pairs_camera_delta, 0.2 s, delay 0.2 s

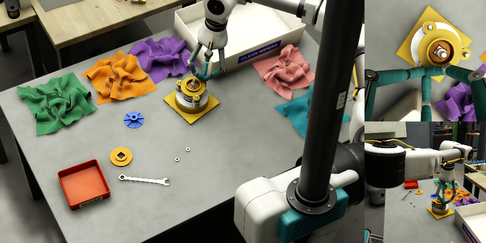R 63 -132 1774, -13 62 77, -75 -57 34, 0, tips 0 -7 198, 6 2 197, -5 5 197. Base. Camera 1468, 6 -57 -82

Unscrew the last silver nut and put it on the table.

position x=+1 y=-1 z=-1 rotation rx=+0.7 ry=-3.3 rz=-4.3 grip=+2 thumb thumb_x=+0 thumb_y=-1 thumb_z=+0 index index_x=+1 index_y=+1 index_z=+0 middle middle_x=-2 middle_y=+0 middle_z=+0 | base forward=+0 left=+0 turn_left=+0.0
